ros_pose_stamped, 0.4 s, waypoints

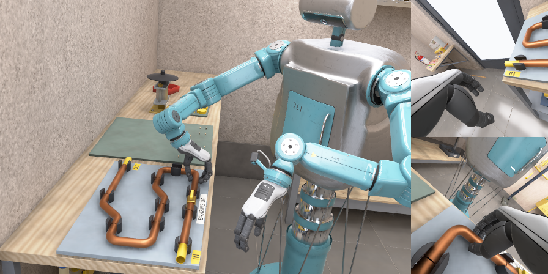R 452 -132 32, 0 -3 -100, -82 57 -2, 19, tips 15 29 125, 24 63 126, 6 63 125. L 544 264 90, 1 -2 -100, -92 -40 0, 53, tips 15 -13 125, 24 -81 126, 7 -81 126. Base. Camera 1070 831 634, -51 -77 -37, -85 52 8
right_pose: {position: {x: 0.4519, y: -0.1316, z: 0.0315}, orientation: {x: 0.462, y: -0.887, z: 0.015, w: 0.008}}
right_gripper: {position: 0.0191}
right_thumb: {thumb_x: 0.0150, thumb_y: 0.0287, thumb_z: 0.1248}
right_index: {index_x: 0.0239, index_y: 0.0627, index_z: 0.1258}
right_middle: {middle_x: 0.0065, middle_y: 0.0628, middle_z: 0.1255}
left_pose: {position: {x: 0.5441, y: 0.2636, z: 0.0901}, orientation: {x: 0.835, y: -0.550, z: 0.006, w: 0.005}}
left_gripper: {position: 0.0529}
left_thumb: {thumb_x: 0.0148, thumb_y: -0.0133, thumb_z: 0.1248}
left_index: {index_x: 0.0240, index_y: -0.0812, index_z: 0.1256}
left_middle: {middle_x: 0.0067, middle_y: -0.0812, middle_z: 0.1256}
base: {forward: 0.0000, left: 0.0000, turn_left: 0.000}

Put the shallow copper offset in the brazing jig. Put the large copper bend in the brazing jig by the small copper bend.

right_pose: {position: {x: 0.4519, y: -0.1316, z: 0.0435}, orientation: {x: 0.462, y: -0.887, z: 0.015, w: 0.008}}
right_gripper: {position: 0.0327}
right_thumb: {thumb_x: 0.0149, thumb_y: 0.0201, thumb_z: 0.1247}
right_index: {index_x: 0.0239, index_y: 0.0723, index_z: 0.1258}
right_middle: {middle_x: 0.0064, middle_y: 0.0724, middle_z: 0.1254}
left_pose: {position: {x: 0.5032, y: 0.1596, z: 0.0901}, orientation: {x: 0.776, y: -0.631, z: 0.005, w: 0.002}}
left_gripper: {position: 0.0617}
left_thumb: {thumb_x: 0.0148, thumb_y: -0.0086, thumb_z: 0.1248}
left_index: {index_x: 0.0240, index_y: -0.0854, index_z: 0.1255}
left_middle: {middle_x: 0.0061, middle_y: -0.0854, middle_z: 0.1256}
base: {forward: -0.0001, left: 0.0000, turn_left: 0.000}
